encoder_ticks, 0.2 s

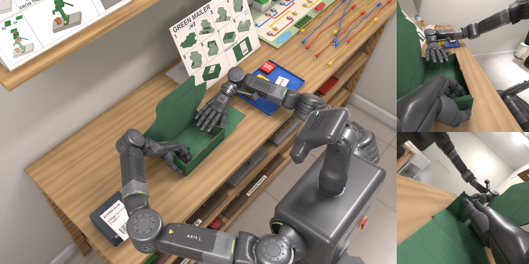R joints 65 33 -49 60 128 -85 -92, 546 -127 810, -4 59 -81, -24 78 58, 29, tips 56 104 74, 26 142 98, 4 154 102, -17 145 97, -39 122 86. L joints 94 31 -88 68 135 -86 -39, 484 98 861, -58 -4 -81, -8 100 1, 32, tips 15 -30 124, 21 -71 125, 4 -82 125, -12 -80 122, -28 -78 109. Torso joints 184. Base. Camera -11 593 2018, 39 -45 -81, -74 -67 2
2789,2423,1492,2736,3507,1078,996,29,56,104,74,26,142,98,4,154,102,-17,145,97,-39,122,86,3113,2406,1049,2824,3583,1075,1599,32,15,-30,124,21,-71,125,4,-82,125,-12,-80,122,-28,-78,109,184,0,0,2048

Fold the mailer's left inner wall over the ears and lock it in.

2788,2421,1484,2733,3496,1078,999,27,56,104,74,29,139,102,4,154,102,-17,145,97,-40,118,91,3096,2435,1069,2847,3596,1105,1592,29,15,-33,124,22,-71,125,3,-82,125,-12,-80,122,-27,-77,109,184,0,0,2048
